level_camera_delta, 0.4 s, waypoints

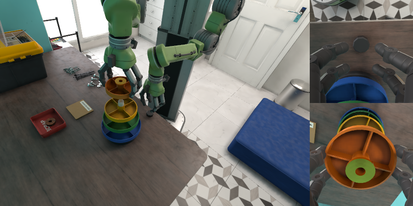R -72 369 449, 0 100 0, 92 0 -40, 91, tips 19 -55 148, 18 52 147, -18 52 147, -18 -54 147. L 51 551 551, 0 100 0, 68 0 -73, 36, tips 19 27 147, 18 -26 147, -18 -26 146, -18 26 147. Base. Camera 632, 9 69 71, 99 -12 0

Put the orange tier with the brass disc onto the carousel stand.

R499506500500500500485t499523499i501461494m501460494r501542494 L500509500t500501500i500500500m500500500r500500499 B500500500
